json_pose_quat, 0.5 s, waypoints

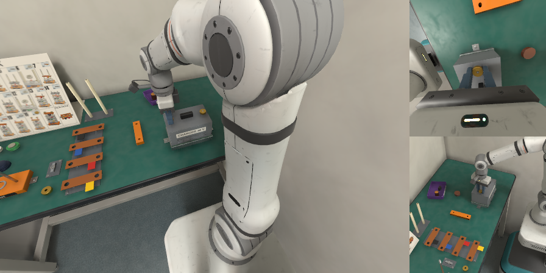R 466 95 121, 0 -1 -100, 99 -11 0, 24. Camera -4 124 555, 60 -22 -77, -34 -94 0
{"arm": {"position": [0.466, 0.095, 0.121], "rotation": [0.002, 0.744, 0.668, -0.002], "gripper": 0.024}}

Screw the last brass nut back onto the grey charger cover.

{"arm": {"position": [0.465, 0.096, 0.121], "rotation": [0.003, 0.944, 0.329, 0.001], "gripper": 0.039}}
